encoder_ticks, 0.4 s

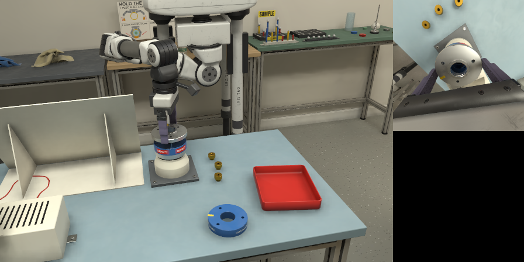R joints 79 110 -77 109 -66 96 -43, 651 -159 143, -1 0 -100, 97 -25 -1, 103. Torso joints 556. Base. Camera 1557 -156 588, -89 7 -45, 10 99 -4
2952,3300,1176,3283,1292,3141,1559,103,556,0,0,2048

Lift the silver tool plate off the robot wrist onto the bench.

2923,3344,1225,3286,1351,3164,1614,90,557,0,0,2048
